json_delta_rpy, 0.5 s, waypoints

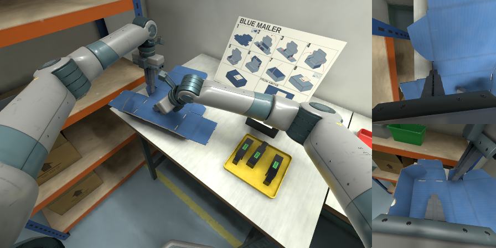R 649 217 19, 34 61 -71, 88 -48 1, 0. L 759 270 29, -9 3 -100, -33 -95 0, 2. Base. Head 9 48. Camera 131 10 528, 66 10 -75, 15 -99 0

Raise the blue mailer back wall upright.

{"right": {"position": {"x": -1.2, "y": 1.8, "z": -15.9}, "rotation": {"roll": -1.0, "pitch": 1.5, "yaw": 0.1}}, "left": {"position": {"x": -13.0, "y": 6.7, "z": 6.1}, "rotation": {"roll": -10.0, "pitch": -26.5, "yaw": 2.9}, "grip": 0.00}, "base": {"forward": -0.2, "left": -0.1, "turn_left": 0.0}, "head": {"pan": 0.1, "tilt": 0.1}}
